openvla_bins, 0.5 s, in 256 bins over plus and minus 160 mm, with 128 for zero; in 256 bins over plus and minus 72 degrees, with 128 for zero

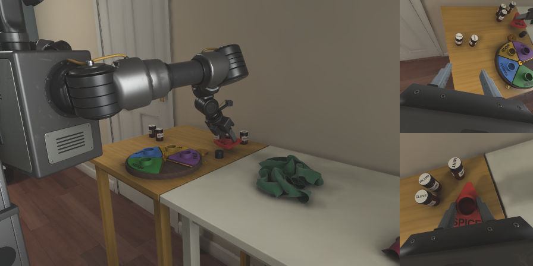R 125 18 1204, 48 60 64, 69 19 -70, 46. L -407 -142 1271, 61 65 45, 39 25 -89, 65. Camera 1237, -2 -96 -28

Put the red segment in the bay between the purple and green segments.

92 115 91 128 96 118 98 128 128 128 128 128 128 150
